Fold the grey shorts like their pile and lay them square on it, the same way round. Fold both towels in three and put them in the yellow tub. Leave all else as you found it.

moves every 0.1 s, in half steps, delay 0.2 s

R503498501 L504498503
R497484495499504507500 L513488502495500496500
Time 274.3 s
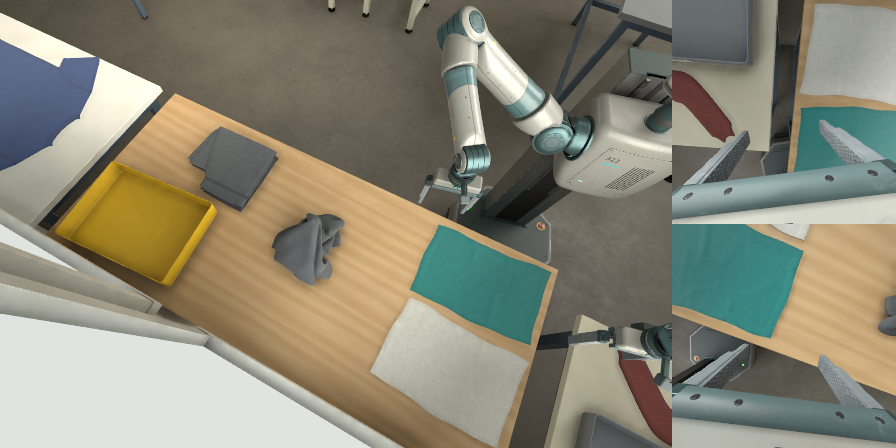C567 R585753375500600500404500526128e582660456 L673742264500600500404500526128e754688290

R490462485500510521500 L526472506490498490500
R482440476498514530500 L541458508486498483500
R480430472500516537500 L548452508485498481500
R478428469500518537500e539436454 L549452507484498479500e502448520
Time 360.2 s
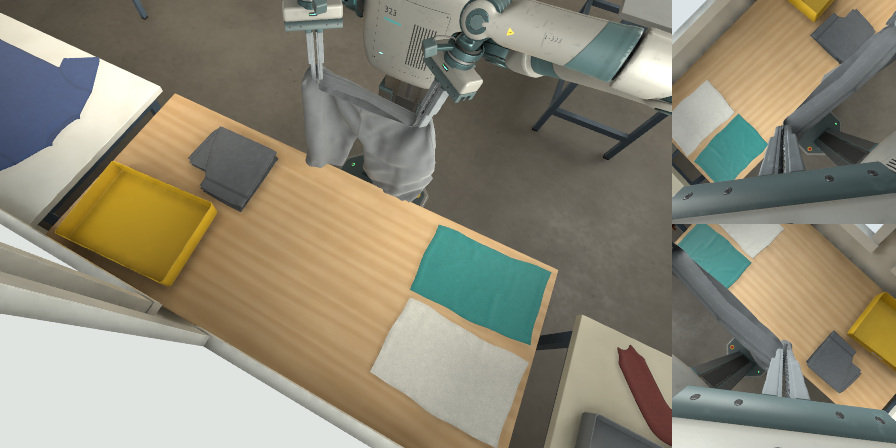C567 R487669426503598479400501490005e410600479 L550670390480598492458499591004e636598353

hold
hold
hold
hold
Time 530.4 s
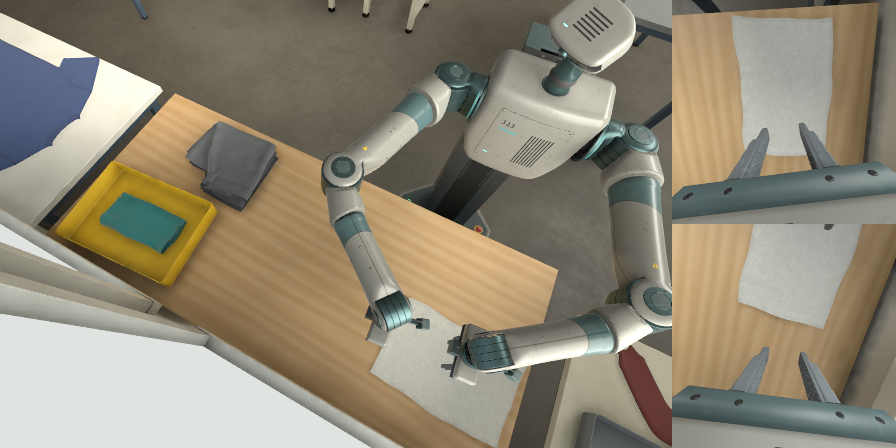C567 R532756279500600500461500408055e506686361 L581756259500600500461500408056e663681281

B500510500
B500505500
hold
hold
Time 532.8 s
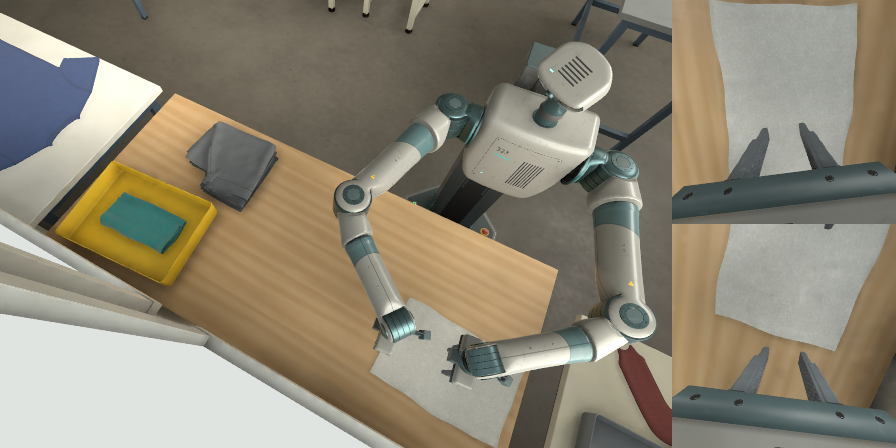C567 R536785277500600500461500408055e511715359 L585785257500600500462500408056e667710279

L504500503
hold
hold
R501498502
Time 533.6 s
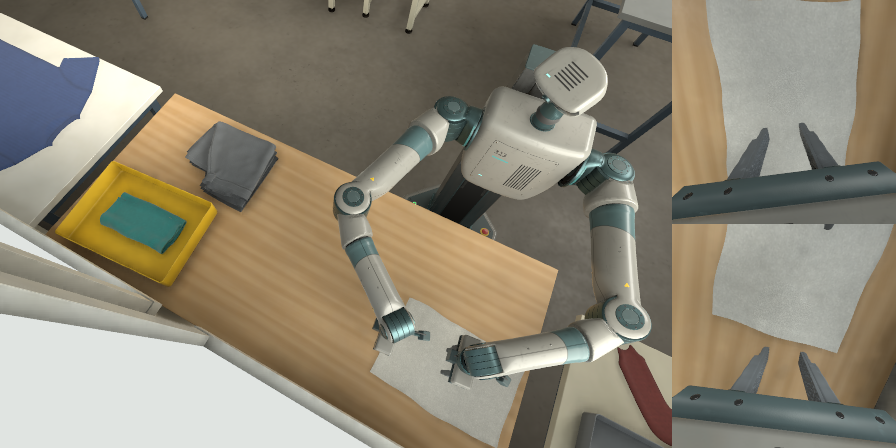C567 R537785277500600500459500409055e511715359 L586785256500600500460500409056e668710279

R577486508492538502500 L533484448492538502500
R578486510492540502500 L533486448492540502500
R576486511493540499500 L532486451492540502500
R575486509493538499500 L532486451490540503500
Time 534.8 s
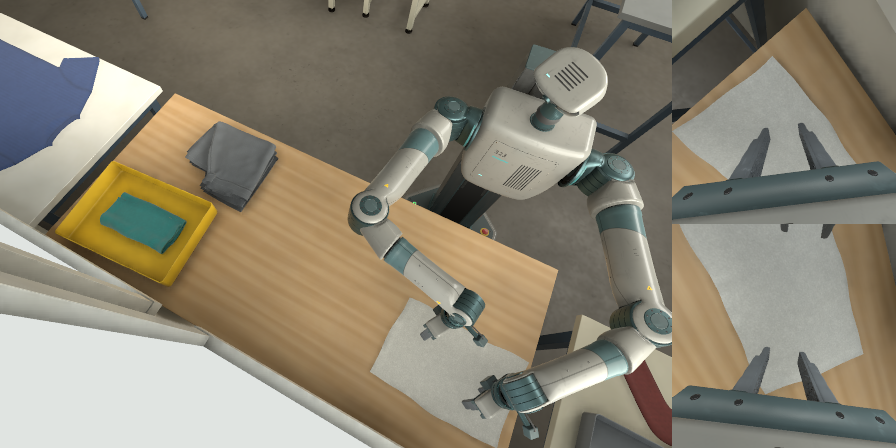C567 R581780277493599486409488461052e525710347 L601780228493599486409488461053e683708276

R613500486486546496497 L528500455486546496500
R613500486486546496500 L528498455486546496500
R612500480486546496500 L527500458486546496500
R610504467485546494500e607506458 L526504461485544494500
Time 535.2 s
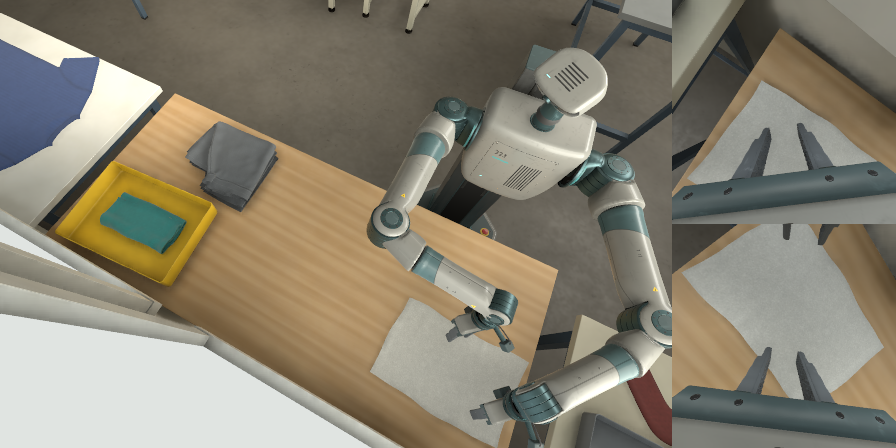C567 R601780274490598481402487488046e539711338 L606780220490598481401488488049e687710276

R610506456487544493500 L525506466485544494497e515506499
R609508450486544492500 L522508470485544492500
R608506448485544492500 L522504470485546492500
R607510451485544492500 L520508473485546492500
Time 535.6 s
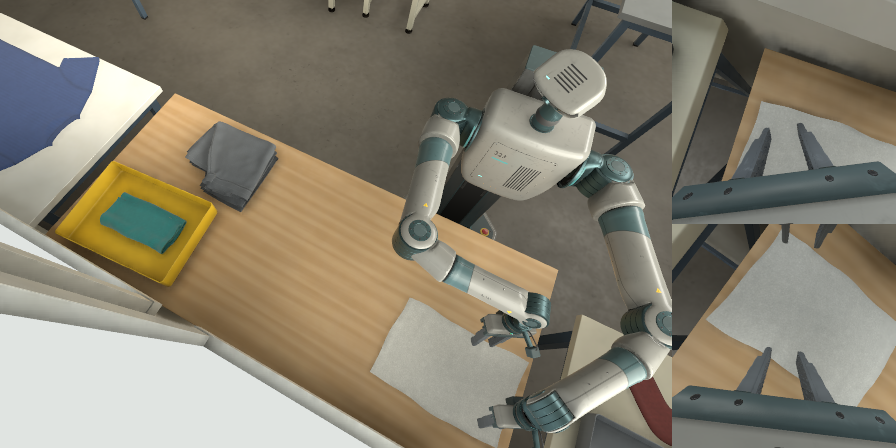C567 R617781268487597477401490512046e558711331 L610782214487596477401490512046e691711275

R607510451485544492500 L520508471487544493500
R606508449485544492500 L520508471487544493500
R587506459487538493500 L517506477488536495500
R553502476 L509502488
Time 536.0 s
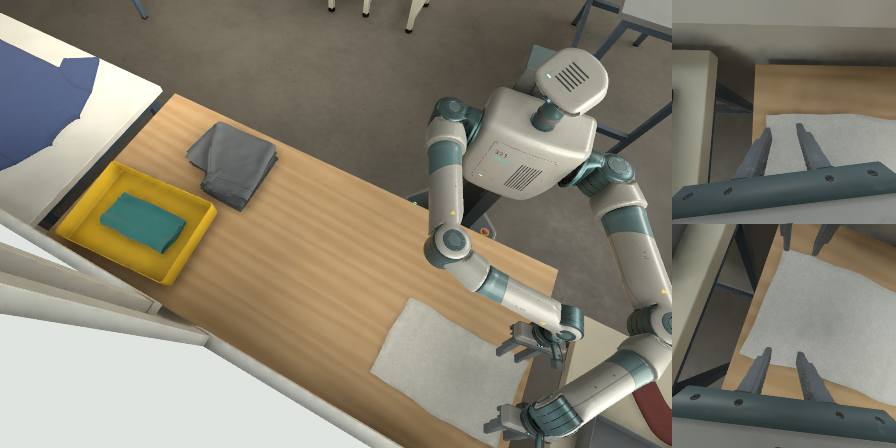C567 R636783258484595473408496539046e581715327 L613783208484595472408496539046e695712275

L504498498496510497500
hold
R496496502497500499500
hold
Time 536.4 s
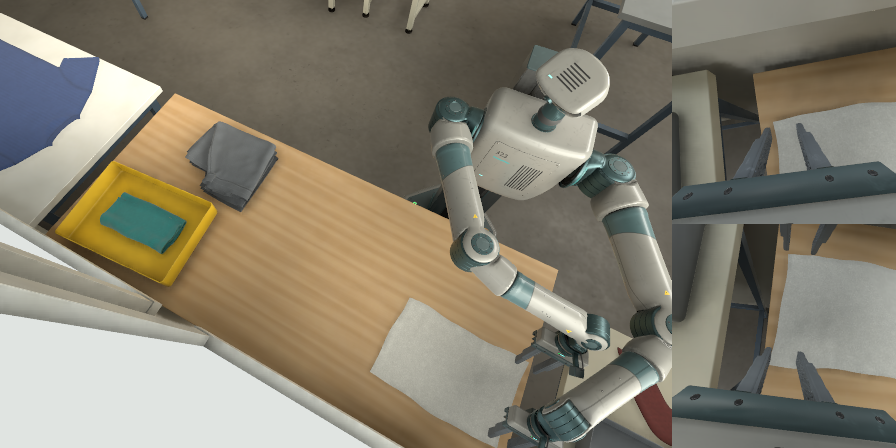C567 R645784254482594472414499551046e590716326 L615784206482594471414500551046e696713275

hold
hold
R498514501 L497512504
R496530500 L496528502
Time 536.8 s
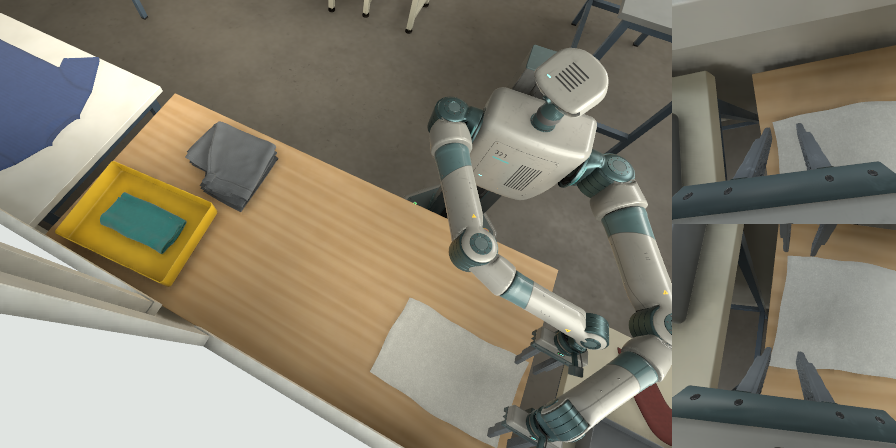C567 R645784253482594471414500551046e590716326 L615784206483594471414500551046e696713275

R496544500 L495542503
R497546499 L496546502
R496546497 L497546504
R497542499 L497542504e489520501
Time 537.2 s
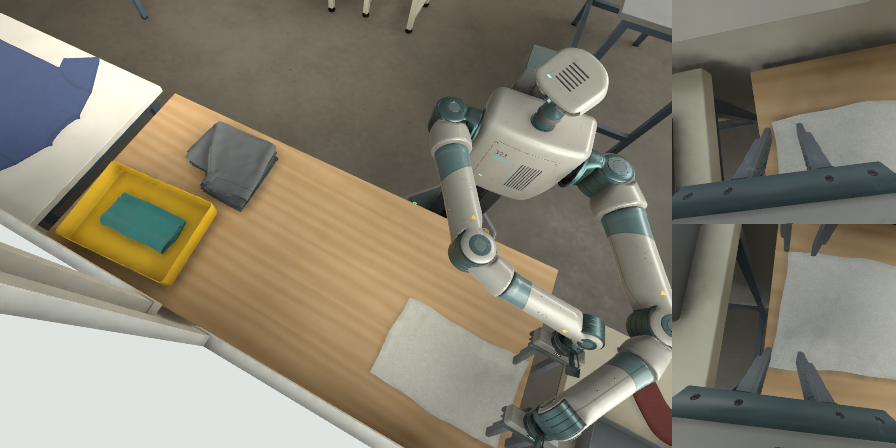C567 R644790253482594471414500551046e590720326 L615790205483594471414500551046e695717275

R498528501 L497528504e489514501
L497512504
R497506504
hold
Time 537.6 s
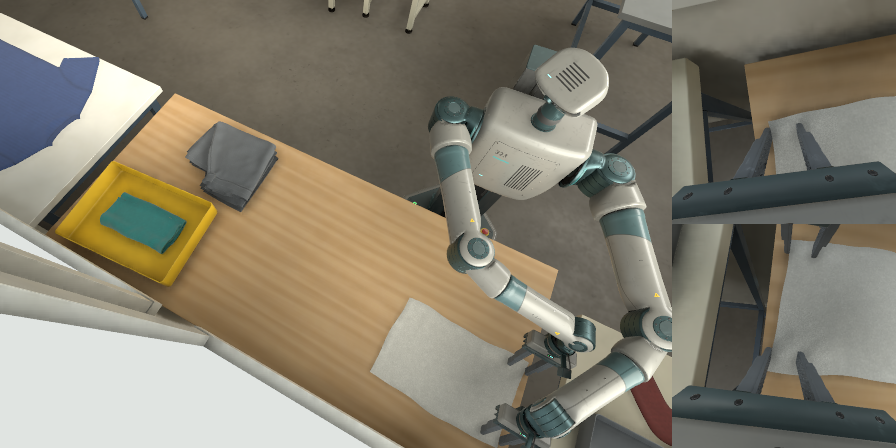C567 R644795252482594471414500551046e591723326 L614795206483594471414500551046e695719275

hold
R494506506500502500490 L496502505500502500490
R492506507500502500490 L494502506500502500490
R489506508500500500490 L490502508500500500490
R486506508502500499490 L489502508500500500490
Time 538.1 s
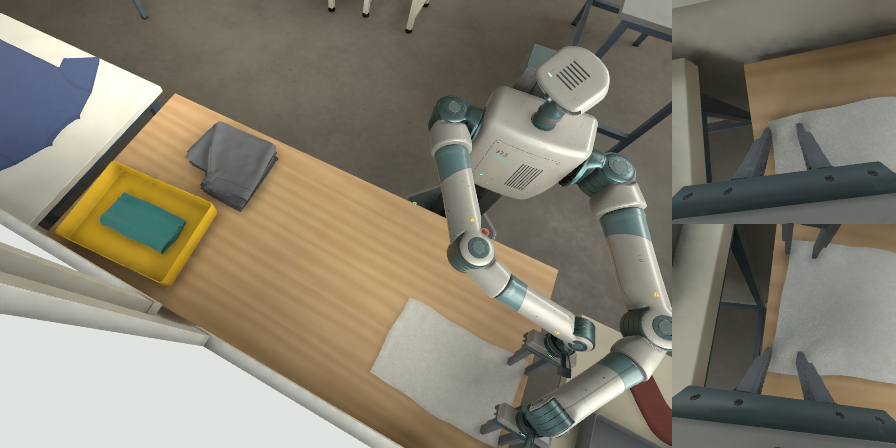C567 R644795253482594471414500551036e590724326 L614796206482594471414500551036e694719275

R486506508502500499490 L489502508500500500490
R487506509502500499490 L489502508500500500490
R487506509500500500490 L490502508500500500491
R487506509500500500492 L489502508500500500492
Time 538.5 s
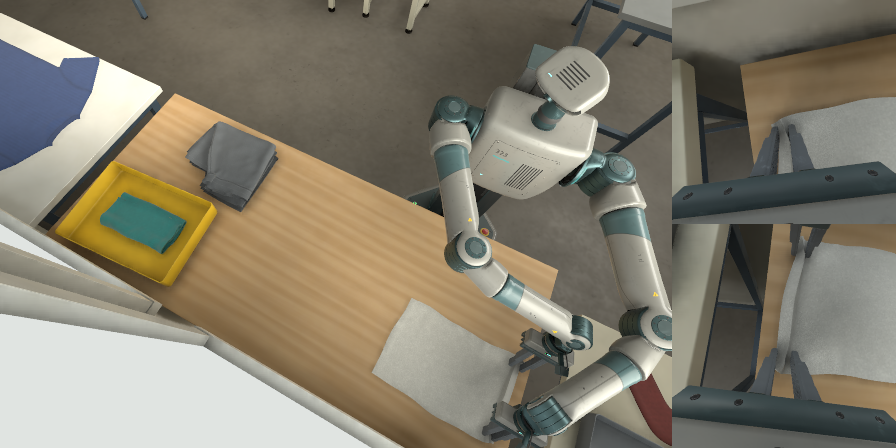C567 R642795253482594471414500552016e588724326 L612796207482594471414500552016e694719275

R487506509500500500493 L489502508500500500495
R489506508 L489502508500500500495
R491506509
hold
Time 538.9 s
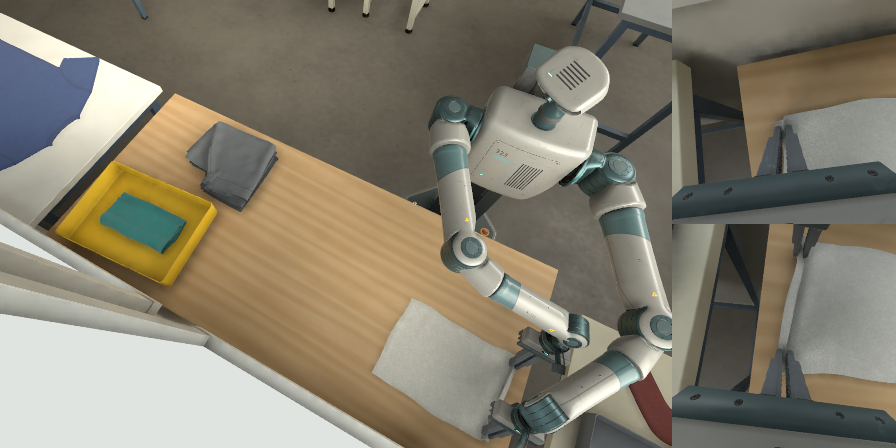C567 R640795254482594470414500551007e585724327 L611795208482594471414500551007e693719275

hold
R497506504
hold
R497502504e504500500 L497500504
R494484506e499486498 L494484506
R490464508e488476500 L492464507
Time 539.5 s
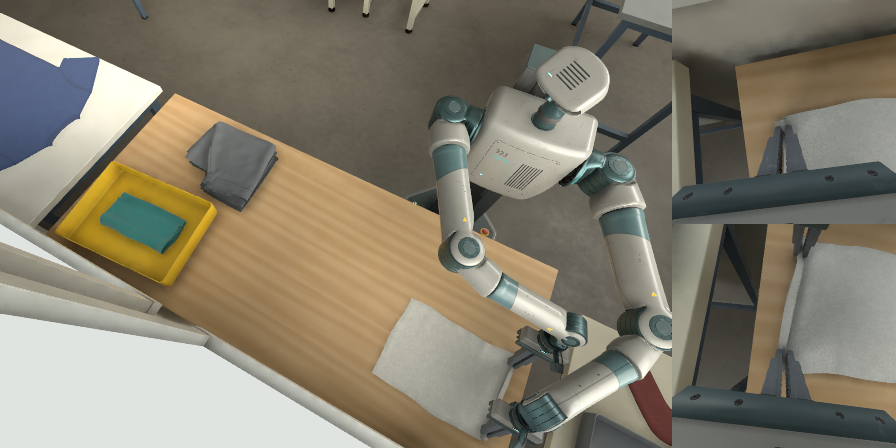C567 R640795255482594470414500551007e584723327 L610795208482594470414500551007e693719275

R488444511e487466498 L489446508e486476499
R486434512 L487436509499500498500
R480438518499500498500 L481440515498498496500
R470448521497498495500 L472452520497498495500
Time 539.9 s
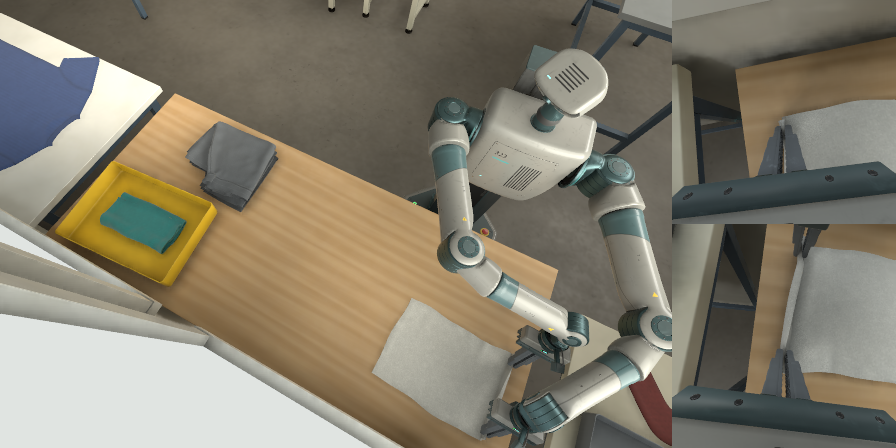C567 R638790255482594470414500551006e582718326 L609790209482594471414500552006e692715275

R462456523498498492500 L466460521496498493500
R459458525497496490500 L461462521496498493500
R456466528497496490500 L459468525494496489500
R454474532494496489500 L455474529492494489500
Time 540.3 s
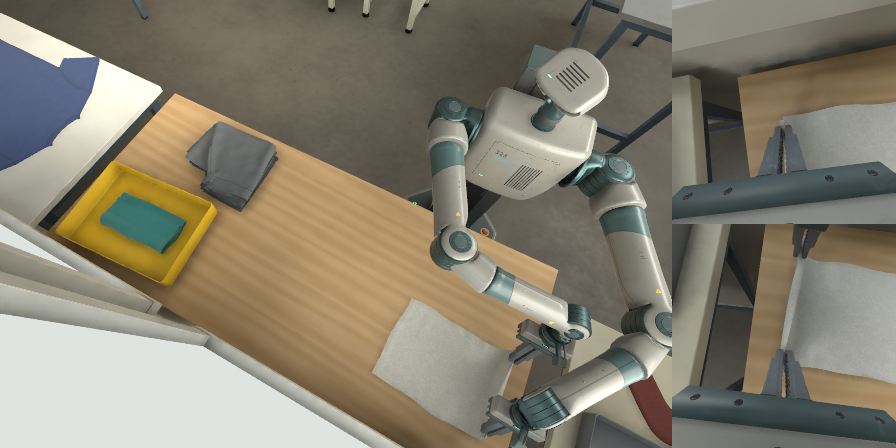C567 R634781258485594469414503551006e571714328 L605782212485594469414503551006e687710275

R449480532492496486500 L453480530491494487500
R447486533492494486500e401504527 L450484530491494484500
R447494531491494484500 L450494530491494484500
R449504532491492484500 L452502529490492482500e410490519
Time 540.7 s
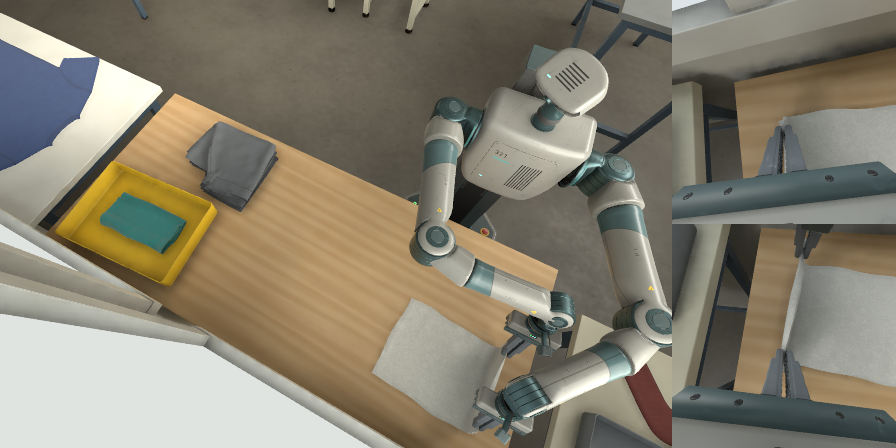C567 R625776264493593464413512547006e555714331 L596777217493593464413512547006e678707277

R451510531492492481500 L455510529489492483500e413500520
R453514530492492481500 L455512527488492482500e411504526
R456522528489492481500 L457520526488492482500
R460532526489492481500 L463528525489492481500
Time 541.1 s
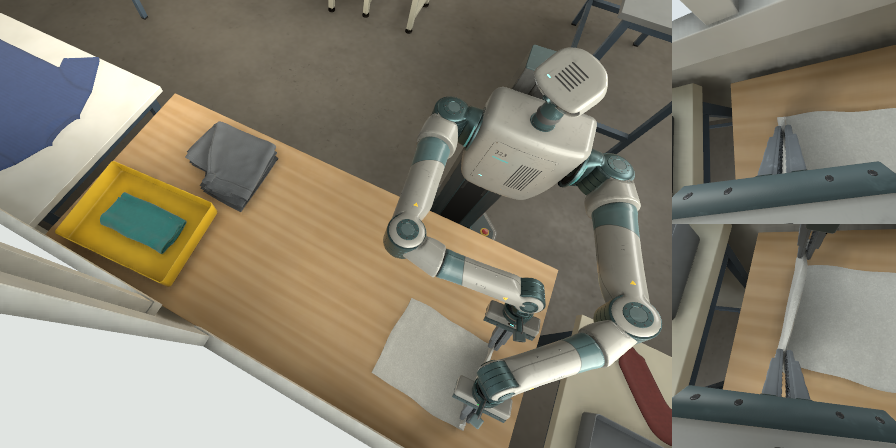C567 R616777269504591458413524542006e539717338 L588779222504591459412523542006e664706280

R463538525489492481500 L466534521489492481500
R467538523489492481500 L469534519488492482500
R474538519490492482500 L475536516488494482500
R481538515491494484500 L483532514490494485500
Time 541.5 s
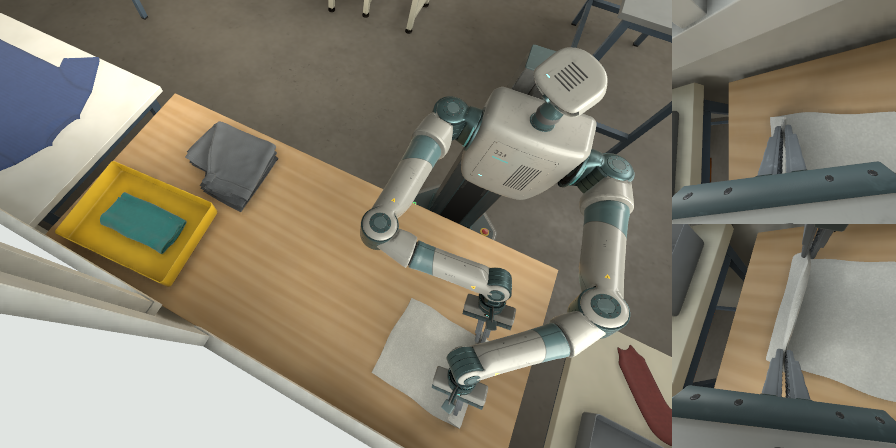C567 R609783273516587453414536536006e525726347 L582784225517587454414536536006e650710286

R486536512492494486500 L488532511491494487500
R490534510493494488500 L491530509492494489500
R493524508 L494522506
Re489512513
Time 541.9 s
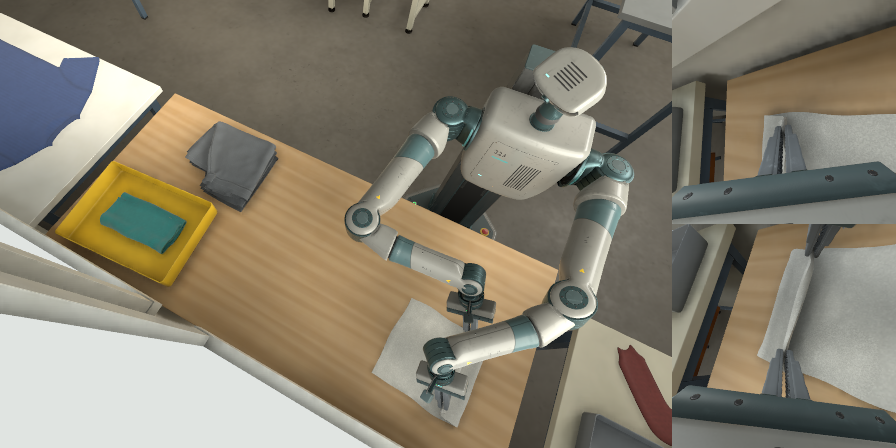C567 R606790275525582449416545531006e517735355 L579790227526583450416545531006e640715291

L501500502499500498500
hold
hold
hold
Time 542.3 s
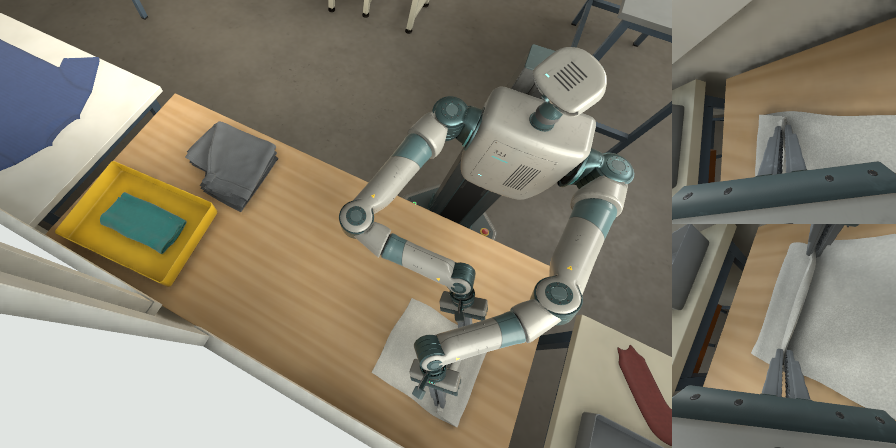C567 R605792276527581449417547530006e516737356 L578792227528581449417547530006e637717293

R501498502500500500520 L503498501500500500520
hold
L503496501
hold
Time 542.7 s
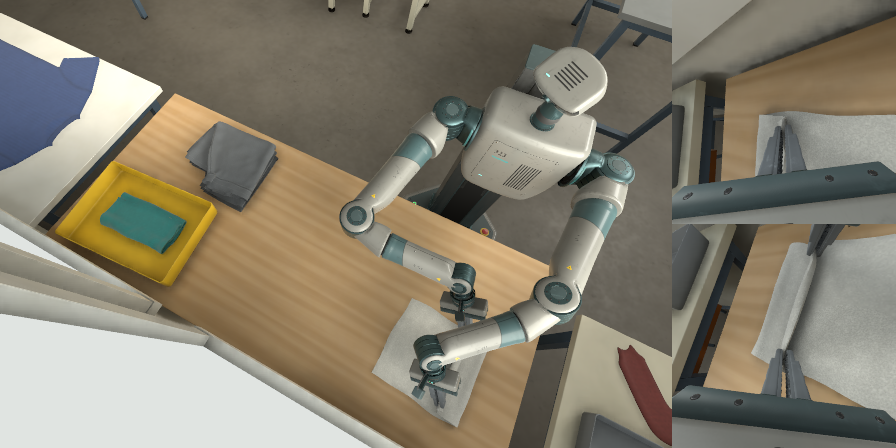C567 R605792276527581449417547530026e516737356 L578792227528581449417547530026e637717293

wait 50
R502498499
hold
hold
hold
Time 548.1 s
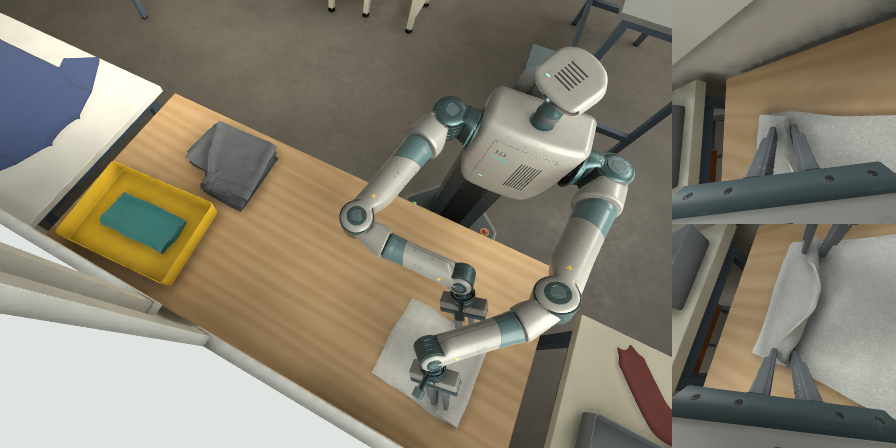C567 R605792275527581449417547530026e516737356 L578792227528581449417547530026e637717293

R489482508502502504506 L490482510502502504506
R475466516504504507513 L476466518504504507512
R464452522505504509500 L465452524504504511500
R460452526506504511500 L461450528507504512500
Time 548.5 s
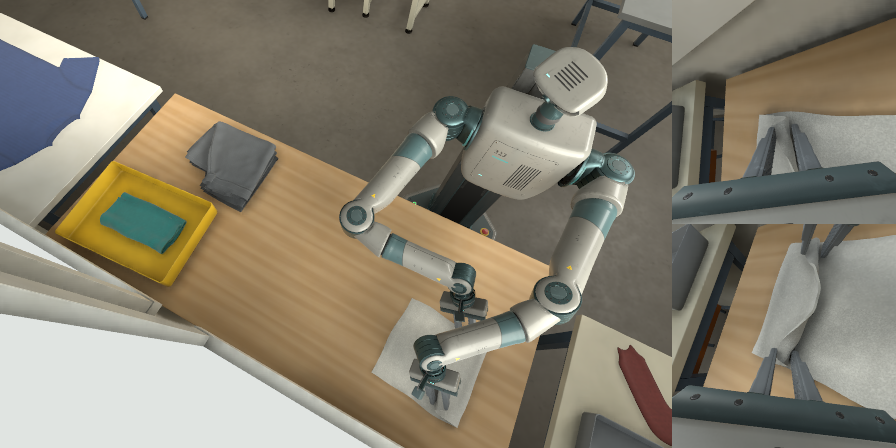C567 R603788277525583450416544532039e515735357 L575788229525583450416545532038e637715293

R454456528509506513500e481446508 L452456529508506514500
R446462530511508517500e485442506 L440460533511508517500e481480515
R439466531513508520500 L432466535512508518500
R439468534513508520500 L432466537512508518500
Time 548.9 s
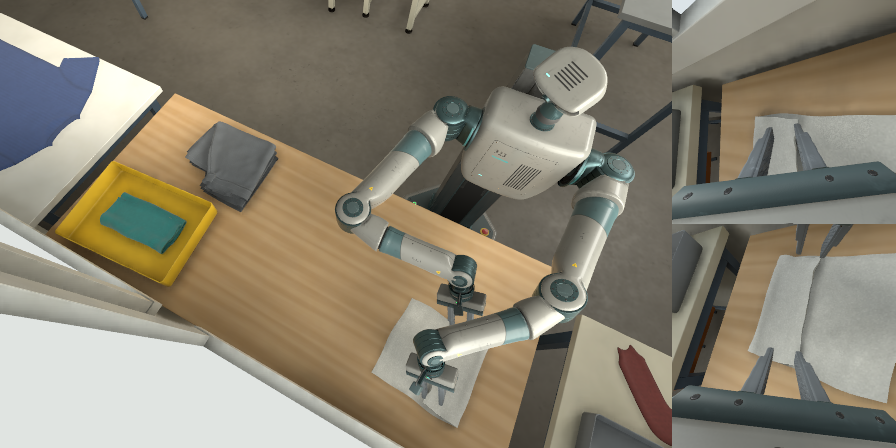C567 R596782281518586452415538536039e512726358 L568782233518586453414537536038e636711294

R439468534513508520500 L430466538511508519500
R437472534513510520503 L430472538511510521504
R428494539515510524500 L423494542513510525500
R417520545515512528507e489476513 L414522547515512528507
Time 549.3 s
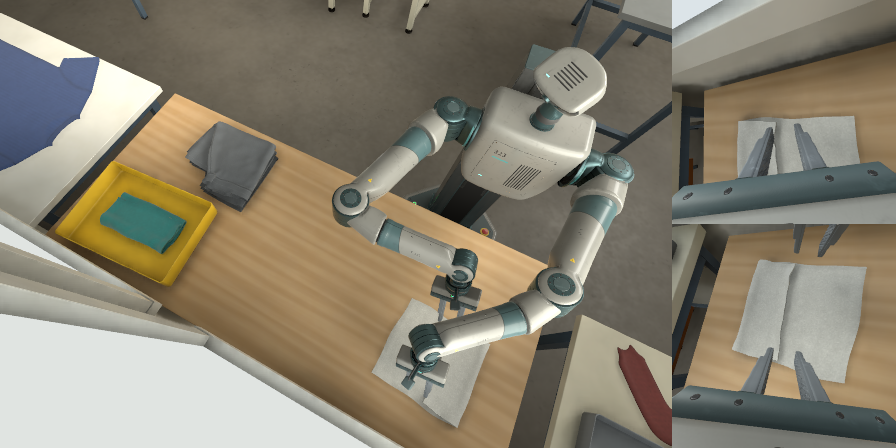C567 R583776287504591459413523543039e510717360 L554776240504591460413523543042e632709296

R411542551517512532500 L408540553517512532500e478538514
R413542550515512533500 L411544551515512531500e482536512
R440528535512508523500 L438528536511508524500
hold
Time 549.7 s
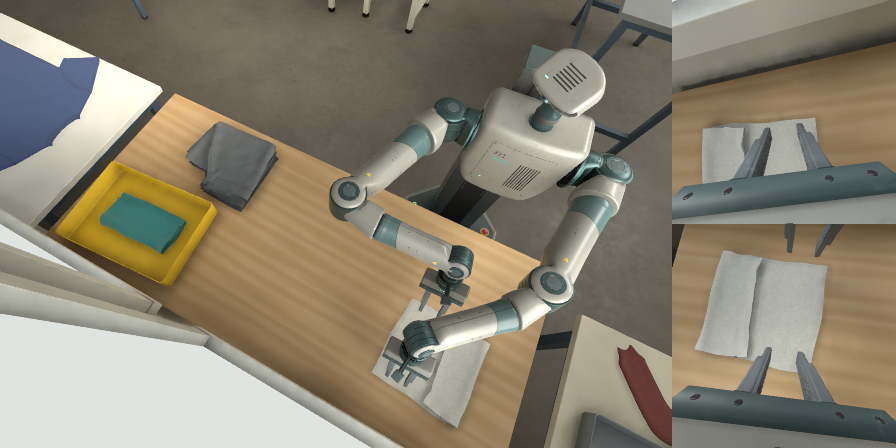C567 R569783296486594469414504551046e508713363 L539783249486594469414504551046e629713299

hold
hold
R503498501
hold
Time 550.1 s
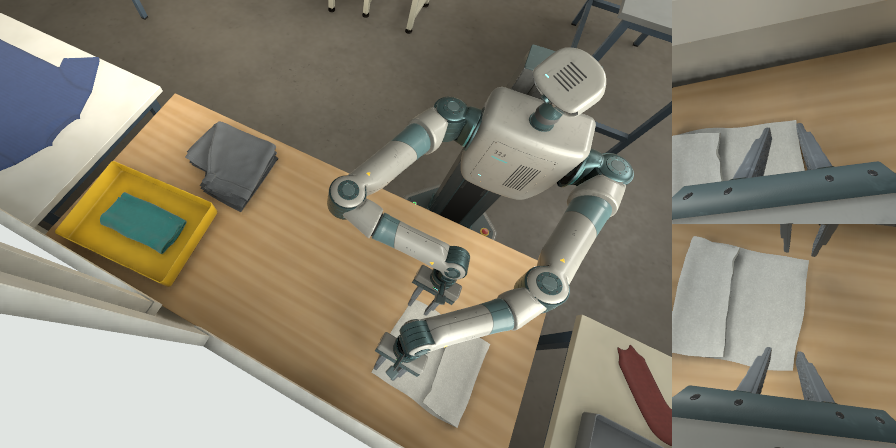C567 R566784297483594471414500552046e507713363 L536784250483594471414500551046e629715299

hold
R503514501 L504514503
R503530501 L504530503
R504544503 L504544503
R503546501 L501544502
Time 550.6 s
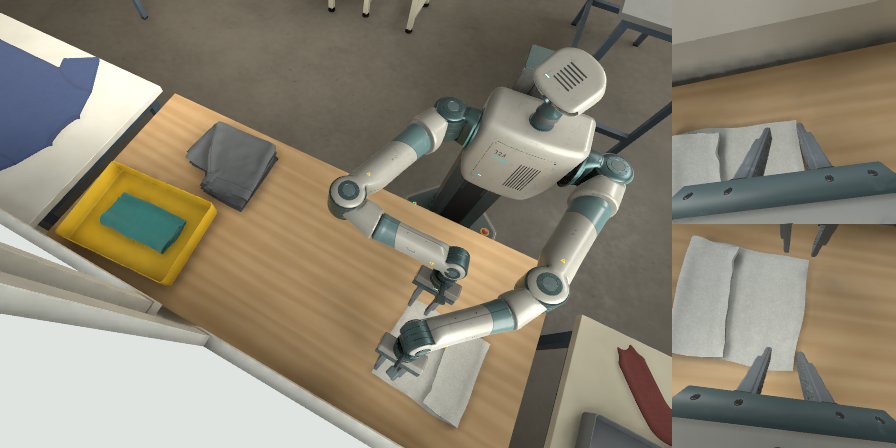C567 R566786297483594471414500552046e507715363 L536786250482594471414500552046e629716299

R503546501 L502544504
R503542501 L504542503
R504530503 L503528501
hold
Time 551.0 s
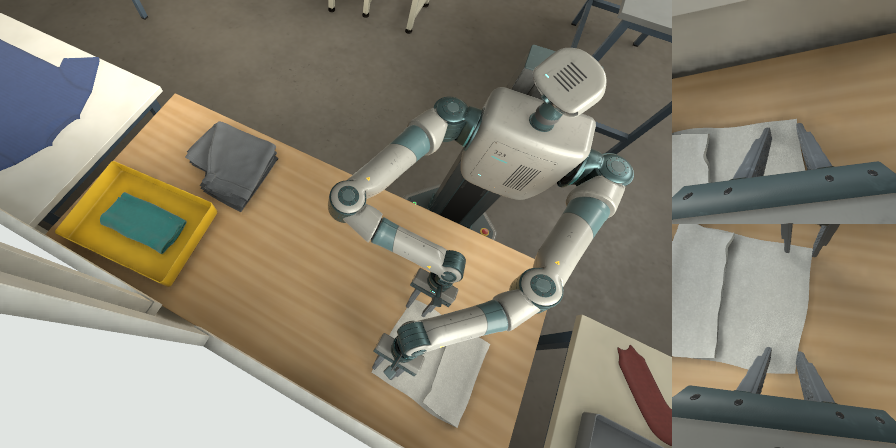C567 R566795297483594471414500552046e508720362 L536795250482594471414500552046e628721299

L504502503
hold
hold
R506506499500500500490 L506502499500500500490
R508506498500500500490 L510502497500500500490
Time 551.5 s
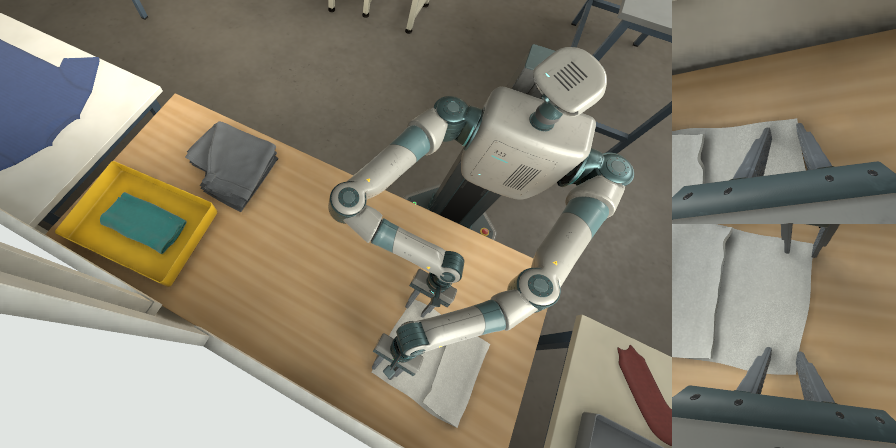C567 R566795297482594471414500552046e508721362 L536795250482594471414500552046e628722299

R511506496500500500490 L513502495500500500490
R513506495503500501490 L515502494500500500490
R513506495503500501490 L515502494500500500492
R513506495502500499490 L515502494500500500490
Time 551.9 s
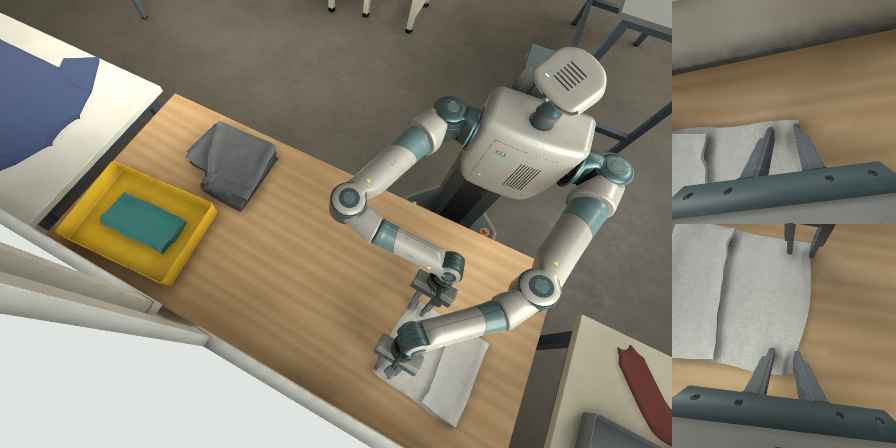C567 R567795296482594470415500552026e509721361 L537795250482594470414500552026e629722298

R512506498500500500491 L515502494502500499490
R512506498500500500492 L515502494502500499492
R514506497500500500495 L513502495500500500494
R513506495 L515502494500500500500
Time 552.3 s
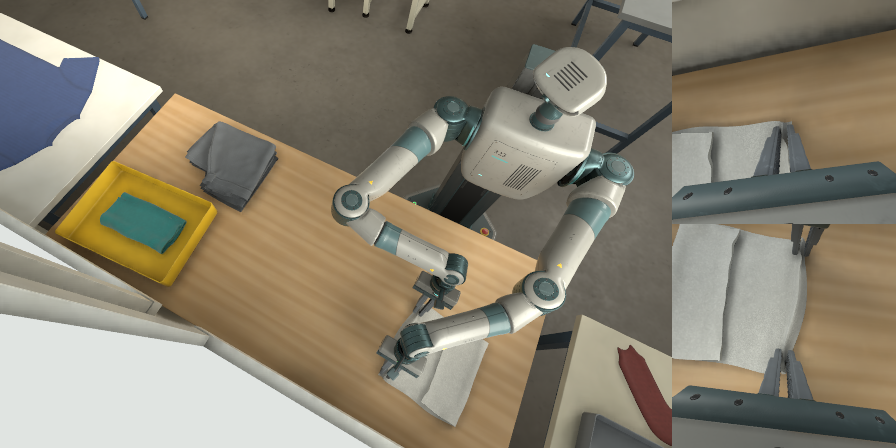C567 R569795296482594470415500552008e510721360 L539795249482594471414500552008e631722297

hold
hold
hold
R504506503502500499490
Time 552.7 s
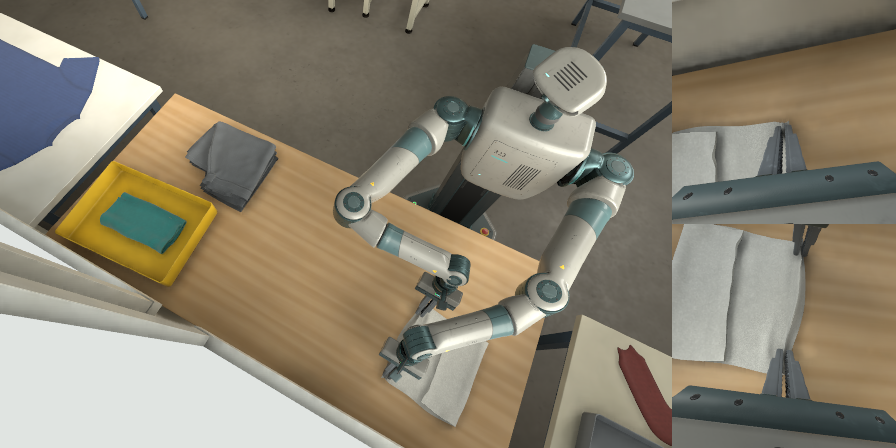C567 R570795295482594470415500552006e511722359 L540795248482594471414500552006e632722296

hold
hold
R508484498 L510480497
R511462496 L515456494
